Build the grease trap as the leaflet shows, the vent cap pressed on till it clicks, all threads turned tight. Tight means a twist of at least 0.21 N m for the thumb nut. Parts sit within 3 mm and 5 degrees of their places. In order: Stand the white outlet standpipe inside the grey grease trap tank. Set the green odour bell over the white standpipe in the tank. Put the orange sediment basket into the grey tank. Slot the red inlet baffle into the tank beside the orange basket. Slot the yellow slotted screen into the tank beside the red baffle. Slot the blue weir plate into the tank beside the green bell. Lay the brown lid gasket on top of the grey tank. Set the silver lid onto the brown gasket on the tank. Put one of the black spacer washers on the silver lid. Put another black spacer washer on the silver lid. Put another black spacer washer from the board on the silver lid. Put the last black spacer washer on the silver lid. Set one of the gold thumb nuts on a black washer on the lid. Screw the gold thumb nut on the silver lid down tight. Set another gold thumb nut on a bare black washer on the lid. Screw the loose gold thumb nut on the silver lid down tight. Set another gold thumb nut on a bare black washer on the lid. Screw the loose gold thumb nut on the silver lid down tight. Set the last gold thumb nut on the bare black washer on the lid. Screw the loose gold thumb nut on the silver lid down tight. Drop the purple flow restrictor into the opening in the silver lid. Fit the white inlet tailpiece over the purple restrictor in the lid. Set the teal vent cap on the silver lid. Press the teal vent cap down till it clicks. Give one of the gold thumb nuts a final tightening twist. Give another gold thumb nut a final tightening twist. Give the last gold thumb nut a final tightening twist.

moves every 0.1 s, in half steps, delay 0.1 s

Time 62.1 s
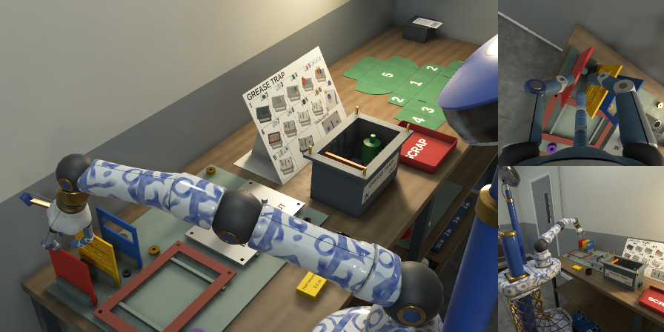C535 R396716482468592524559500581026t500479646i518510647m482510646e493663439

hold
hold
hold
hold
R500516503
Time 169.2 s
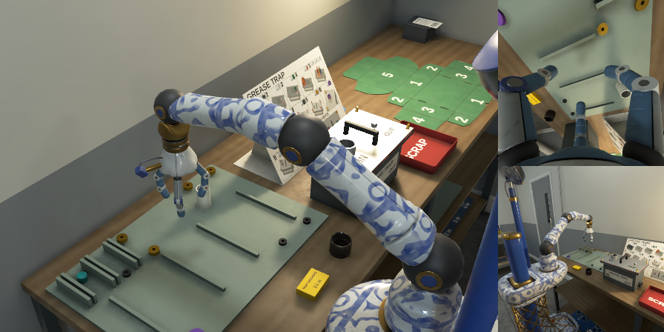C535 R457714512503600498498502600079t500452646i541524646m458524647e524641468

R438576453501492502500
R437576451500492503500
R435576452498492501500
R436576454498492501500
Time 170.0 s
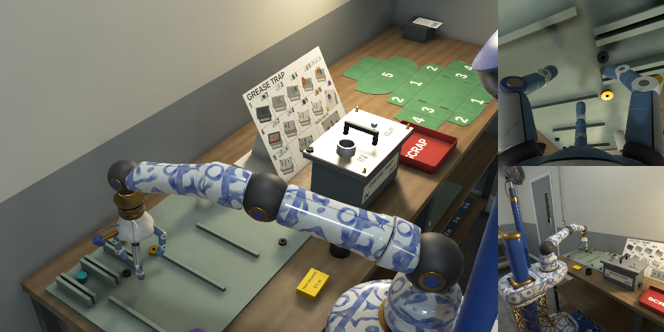C535 R433746493503600498488502599079t500452646i541524646m458524647e507672465

R498510501
hold
hold
hold
hold
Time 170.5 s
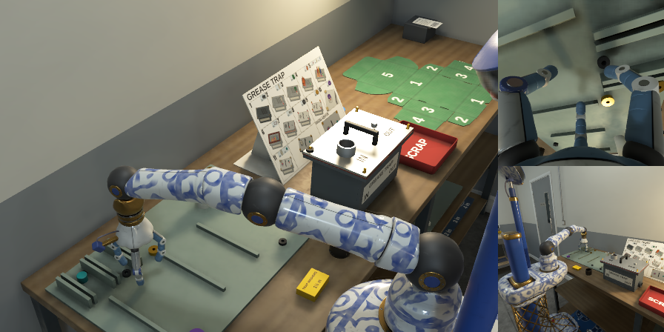C535 R433748493503600498488502599079t500452646i541524646m458524647e506675465

R500502500
R500506500
R500510500
R500510500
R499510498498498501500
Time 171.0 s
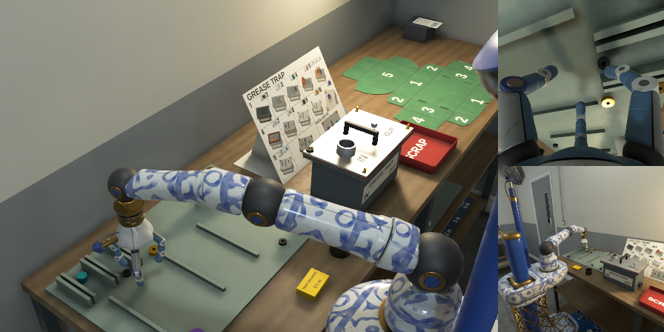C535 R432750493503600498488502599079t500452646i541524646m458524647e506675465

R499512498
R500512500
R500510500
R500510500
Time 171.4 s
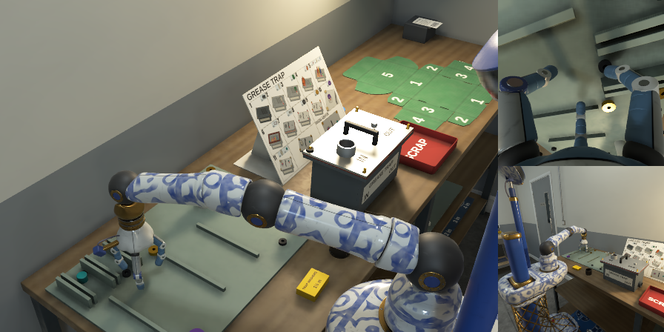C535 R432752493502600498487503599079t500452646i541524646m458524647e506677465

R500510500
R500508500
R500508500
R500508500
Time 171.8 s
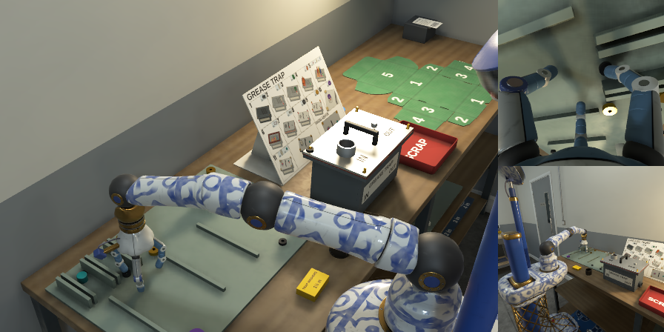C535 R432754493502600498487503599079t500452646i541524646m458524647e506678465

R500500500
hold
Ri501501501
hold
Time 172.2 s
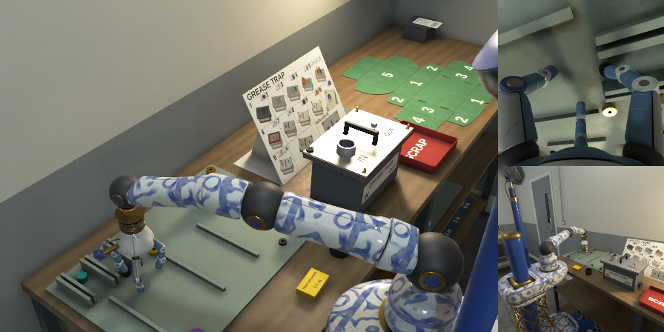C535 R432755493502600498487502599079t500452646i541524646m458524647e505678465

hold
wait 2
R502502499499500498500i501501500
R503506500500502497500
R503506500500502497500
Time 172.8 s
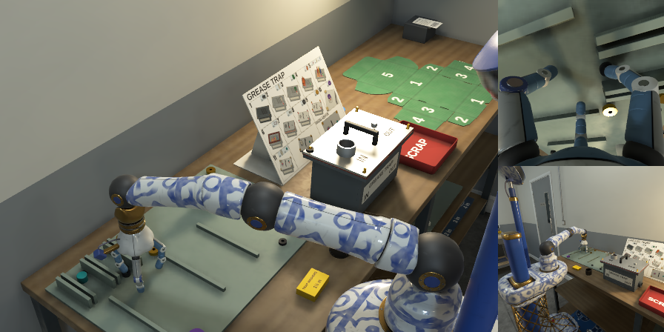C535 R432754493502600498487503599080t500452646i542524646m458524647e505678465

Ri501501501
R510504493
R521504485
R528504481i499500501
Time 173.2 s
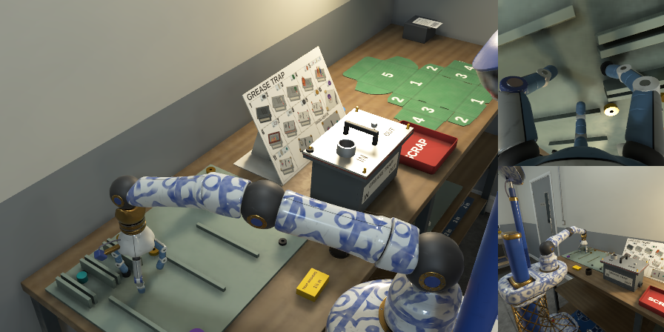C535 R433754492502600498488502599081t500452646i543525646m458524647e506677464

R523504481
R515504487i498499501
hold
Ri497498500
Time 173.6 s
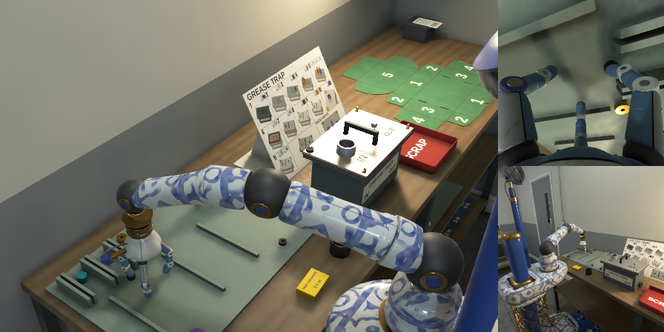C535 R437754489502600498488502599081t500452646i543525647m458524647e507667461

hold
hold
hold
hold
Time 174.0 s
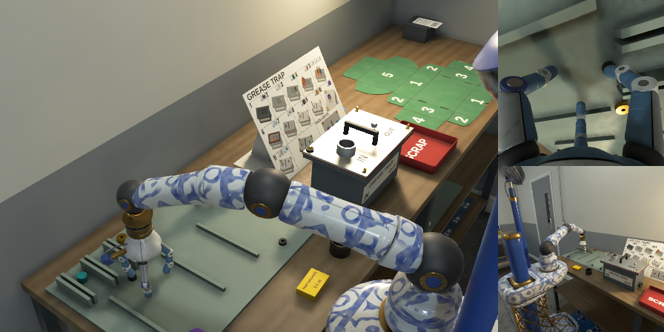C535 R437754489502600498488502599079t500452646i541524646m458524647e507667461

R502484503t500502500m502499500
R501462509t500508496m507496495
R503446525500502500500t500511491m511494490
R503446539501504502500t500512489m511494488
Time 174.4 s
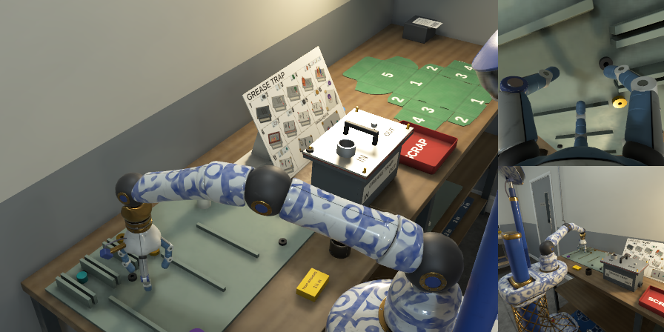C535 R437749491503600498488502599071t500458644i541523647m463521644e508665461

R503466547501506502500t500512491m510494491
R503488542m510495495
R501500526500502500500m503499498
Rt500502499m503498499
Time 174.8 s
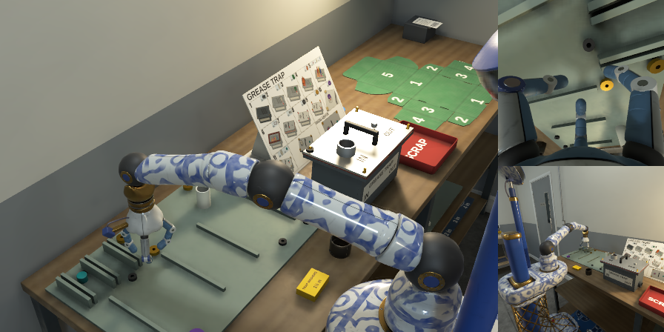C535 R438743500502600498491502600052t500471633i541523647m476514633e509665466

Rm502498500
Rt500502500
Rt500503500m502499500
Rt500494503i495497499m503499498
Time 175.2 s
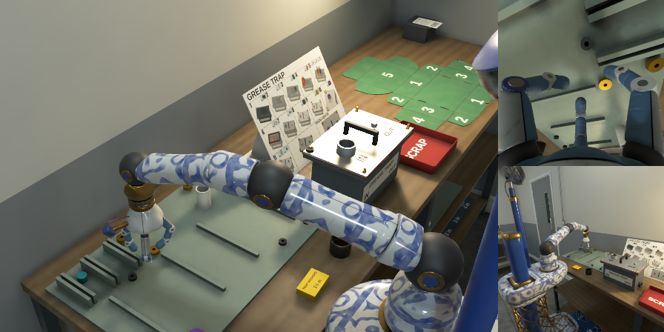C535 R438743500502600498491502600049t500473633i541523647m478512633e509666466

Rt500499501i484491497m509495495
Rt500498499i496498497m500500501 B500501500
Rt500506498i496498491m497501502 B500508500
Ri496497488 B500519500
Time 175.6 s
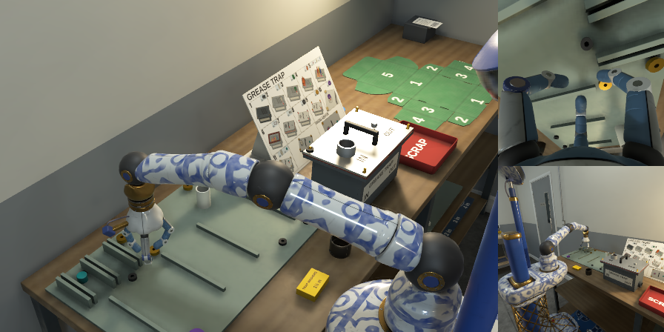C535 R438743500502600498491502600041t500472633i532518644m482510631e509666466

Rt500499499i493496490 B500530500
Rt500499500i492495495 B500536500
Rt500504499i498499501m504498498 B500536500
Rt500511496i493496498m511494494 B500530500
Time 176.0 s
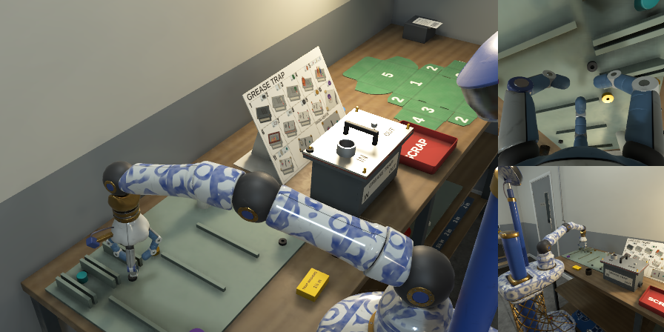C535 R430743489502600498491502600036t500474632i524514633m479511633e502666457

Rt500500499i498499499m501500500 B500519500
Rt500497501i498499499m496503502
hold
hold
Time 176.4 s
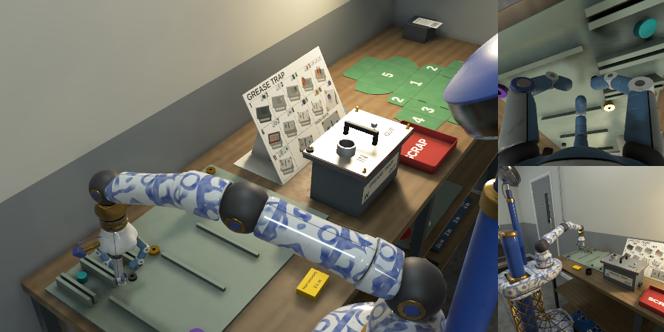C535 R425743484502600499491502600030t500476632i521512632m481511632e497666450

Rt500500501
hold
hold
R500498522501502502500
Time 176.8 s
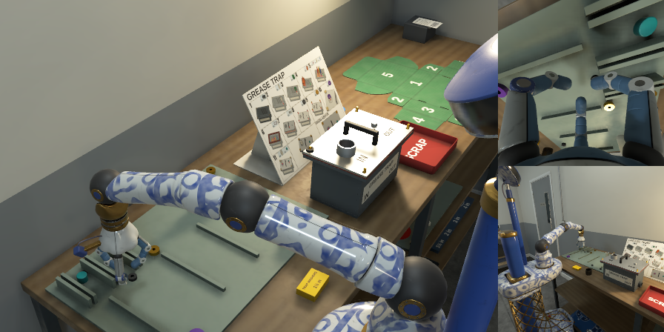C535 R426743484502600498491502600032t500476633i521512633m479512632e497666450

R503502542502506503500
R504522551502506503500
R503542542501506502500
R500550524
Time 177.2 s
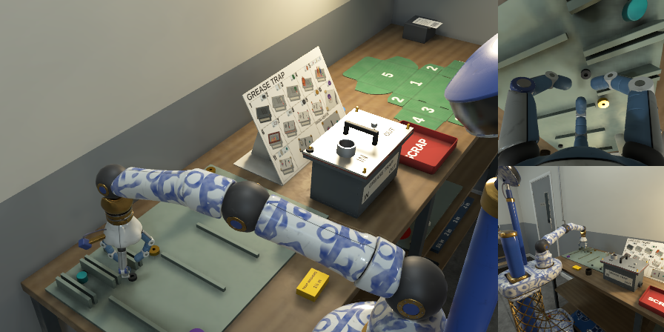C535 R426747492500600500495500600032t500476633i521512633m479512632e497669454

R500544510
R500524503
R500506500
hold
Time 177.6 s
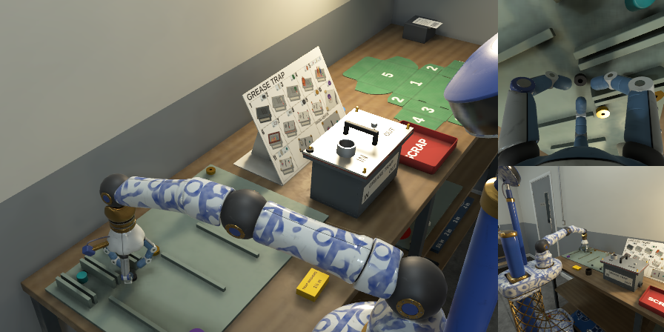C535 R426754495500600500496500600032t500476633i521512633m479512632e496676457

hold
R500500500
R500504500
R500508500
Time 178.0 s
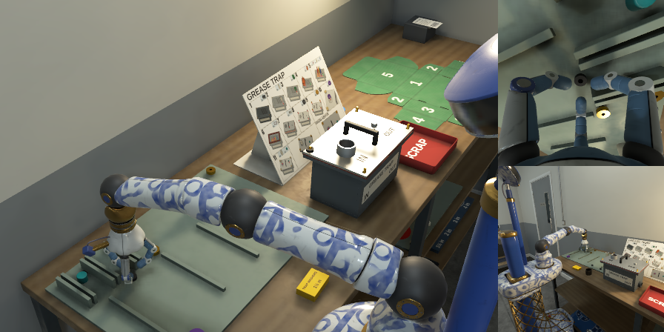C535 R426754495500600500496500600032t500476633i521512633m479512632e496676457

R500510500
R500510500501500502500
R502510499
R500508497
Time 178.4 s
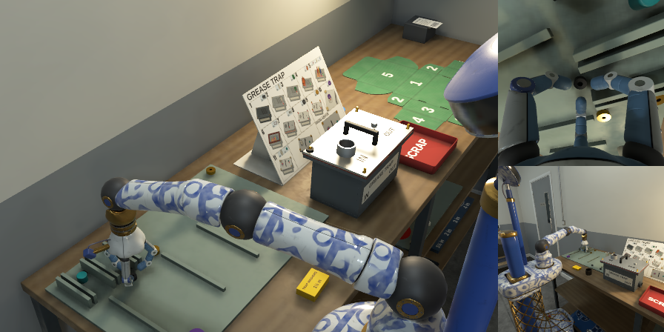C535 R426756494500600500496500600032t500476633i521512633m479512632e496676457

R500508500
R500510500
R500510500
R500508500
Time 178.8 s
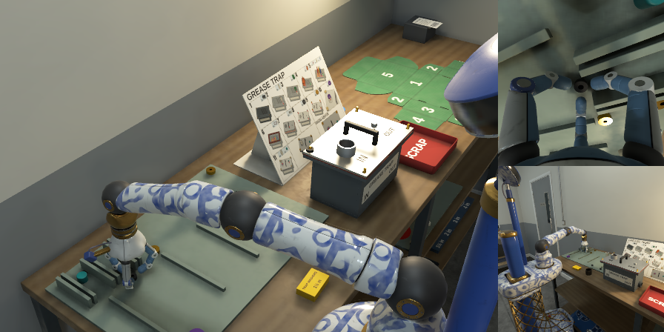C535 R426759494500600500496500600032t500476633i521512633m479512632e496677456

R500506500
R500506500
R500508500
R500508500
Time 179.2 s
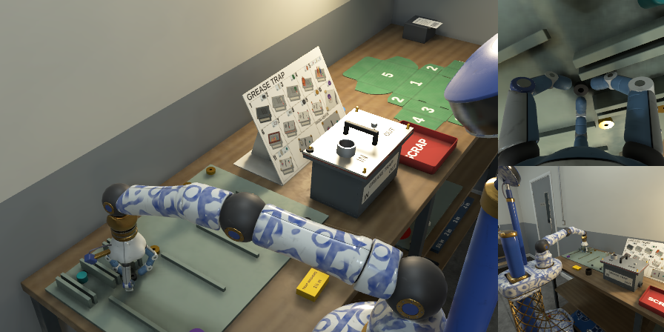C535 R426760494500600500496500600032t500476633i521512633m479512632e496678456

R500508500
R500500500
hold
hold
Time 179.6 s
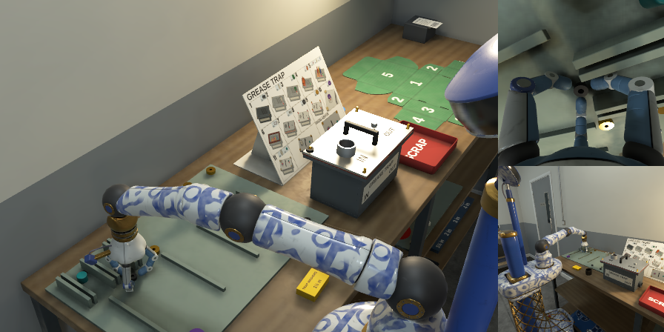C535 R426761494499600500496500600032t500476633i521512632m479512632e496678457

hold
Rt500499500
hold
Rt500505500i496497500m504498500
Rt500510500i491495500m509495500
Rt500504498i494496497m506496497
Rt500509494i487493491m513492491
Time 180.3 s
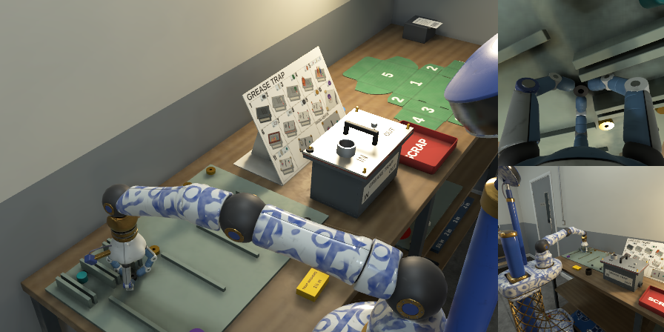C535 R426761494500600500496500600020t500483632i516509633m484509632e496678456

R501500502t500513491i483490485m517490486
Rt500512493i484492489m515492489
R500500500
Ri484491489
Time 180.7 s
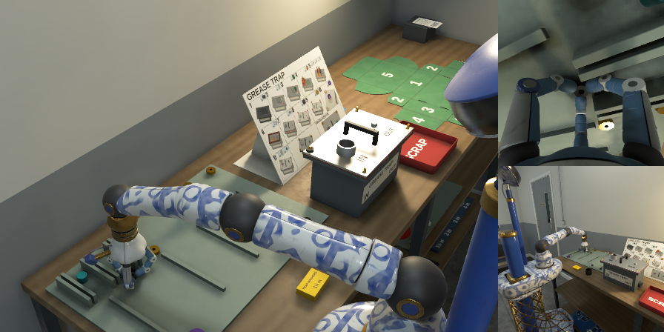C535 R426761494500600500496500600016t500484631i514508631m486508630e496678457

hold
hold
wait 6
R502478499t500510493i485491488m515492489
R502452499t500509494i487492490m513493491
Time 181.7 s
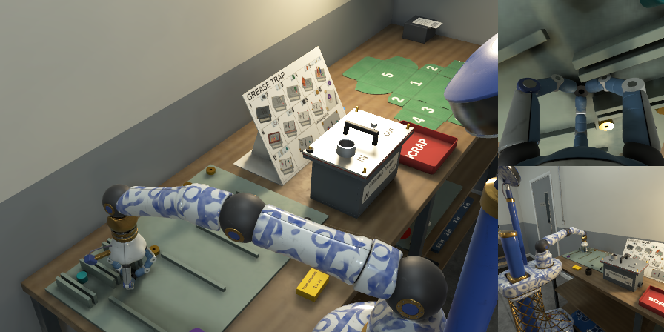C535 R426760494500600500496500600016t500484631i514508631m486508631e496678457

R506426498t500508495i488492491m512493492
R511406495i489493492m511494492
R513394494t500507496m511494493
R513392494i490493493
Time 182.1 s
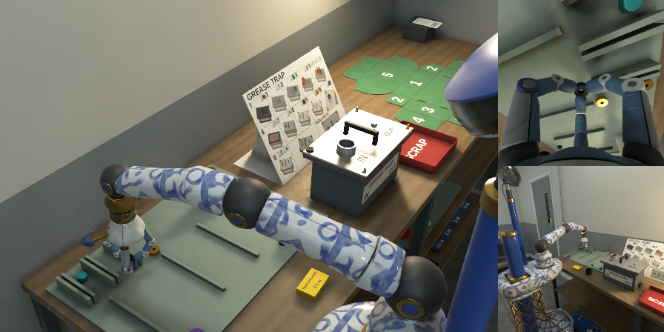C535 R427743493499600500496500600016t500484631i514508631m486508631e498668455

R513394494i490494493m510495493
R515392494
R518392497499502498500
R524400503499506498500
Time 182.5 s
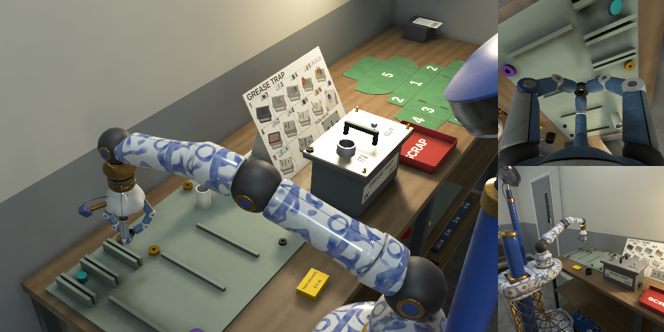C535 R430720492499600500496500600016t500484631i514508631m486508631e502656453

R541420520500518500500
R561444538500530500500
R569470550499536498500
R568490552499536498500
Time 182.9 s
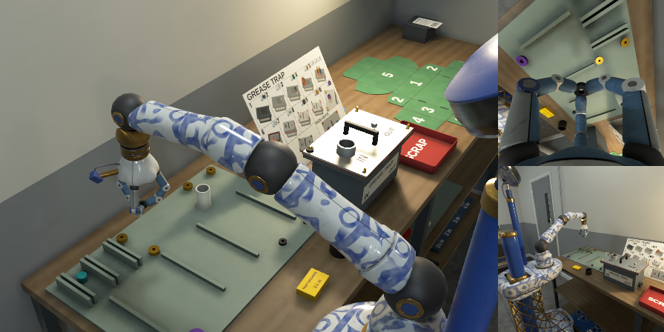C535 R440704498499600500512500599016t500484631i514508631m486508631e508646453

R567500551500536497500
R570500551502538499500
R568500552500538500500
R567498554500536500500t500506496i491494494m509495494
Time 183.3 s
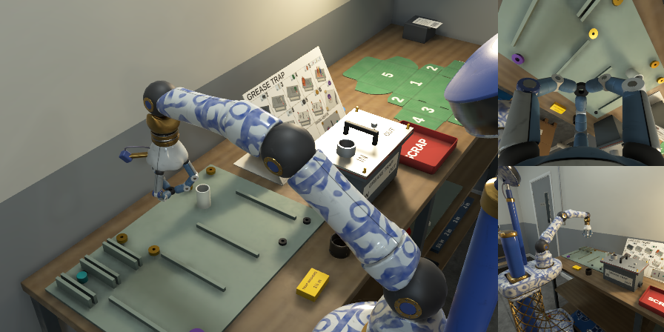C535 R455704509499600501539500592016t500484631i514508631m486508631e516638455

R567498554499536498500
R567500551499538498500
R568500552502538499500
R569498554502536499500
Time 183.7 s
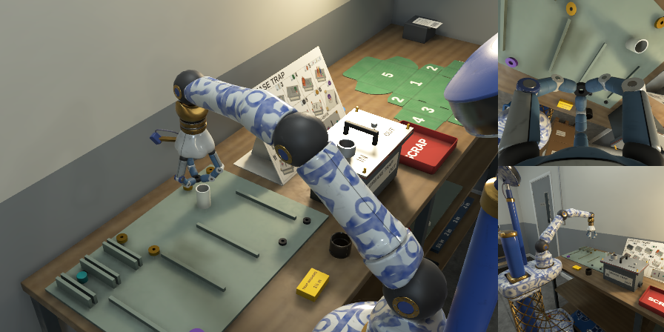C535 R470704521500600500564500577016t500484631i514508631m486508631e521634458

R567498551500536500500
R565500552500536500500
R568500552500538500500
R568500552500538500500
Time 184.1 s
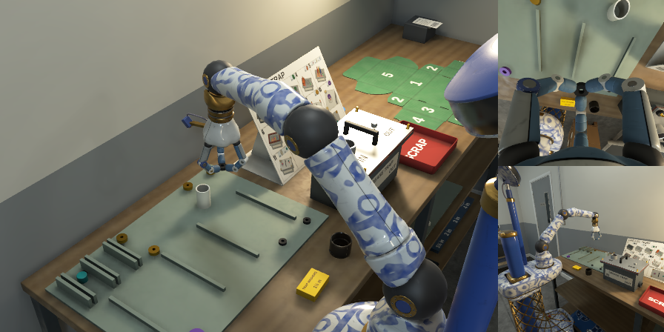C535 R484704532500600500582500557016t500484631i514508631m486508631e526633462

R568498552502536499500
R567498551502536499500
R564500550500536500500
R560500548500534500500
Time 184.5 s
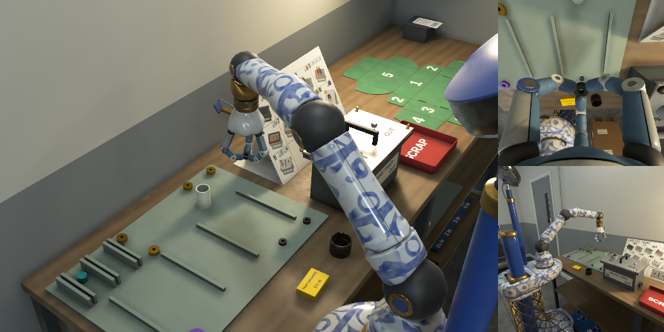C535 R499703543500600501595500532016t500484631i514508631m486508631e530633467

R548500537499526498500
R532500524502516499500
R515500511502508499500
R505498504
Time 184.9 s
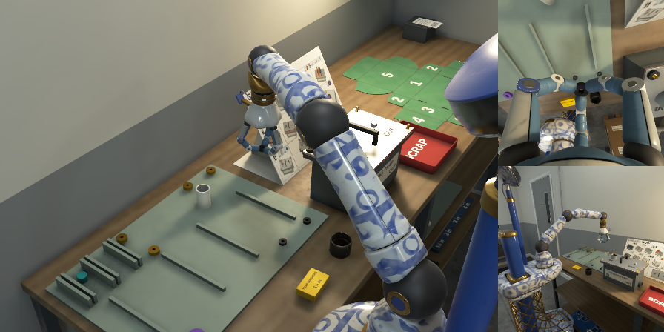C535 R508704550500600501599500515016t500484631i514508631m486508631e533636472

hold
hold
hold
B500495500
B500486500
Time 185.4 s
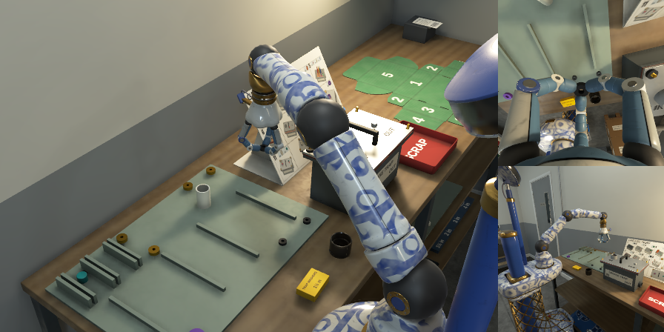C535 R508703551501600501599499515016t500484631i514508631m486508631e533636473

B500476500
B500468500
B500461500
B500454500
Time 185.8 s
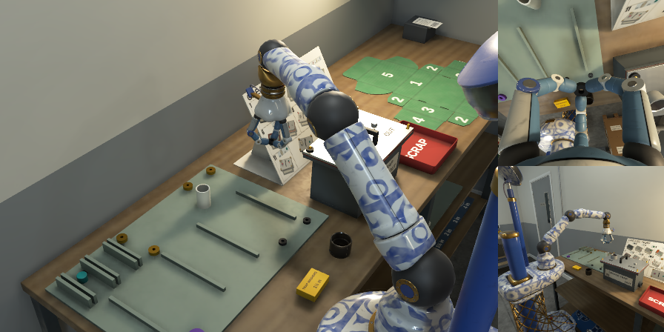C535 R515703559501600501599499515016t500484631i514508631m486508631e538636480

B500449500
B500447500
B500447500
B500449500
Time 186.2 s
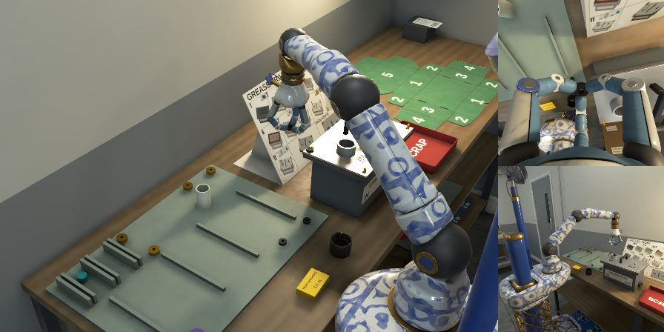C535 R529703577501600501599499515016t500484631i514508631m486508631e551636497

B500451500
B500457500
B500464500
B500471500
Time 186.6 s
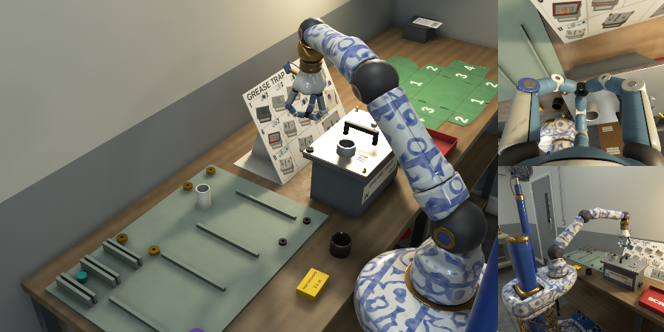C535 R541704593501600501599499515016t500484631i514508631m486508631e564636513

B499479500
B499489500
hold
hold
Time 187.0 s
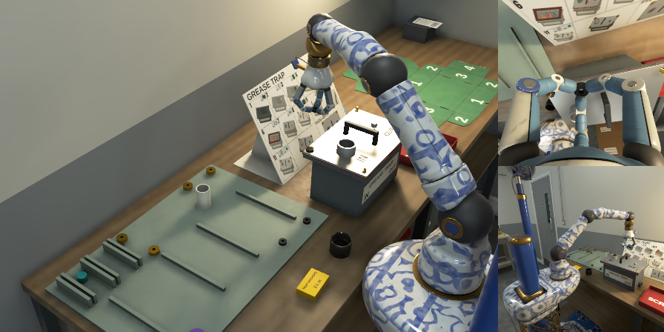C535 R546703599500600501599499515016t500484631i514508631m486508631e570636521

hold
R503500500
hold
hold
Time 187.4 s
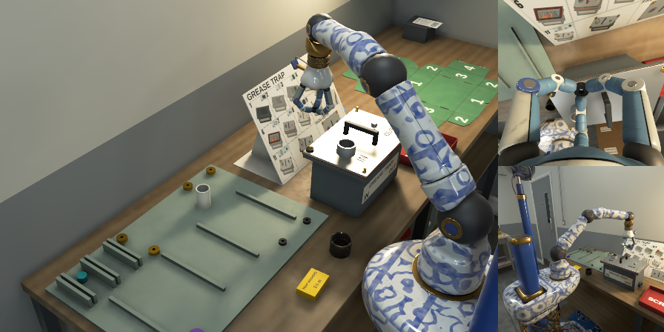C535 R546704599501600501599499515016t500484631i514508631m486508631e570636521

hold
R503500500
R514502510500508500500
R529504521500516500500
R548506535500524500500
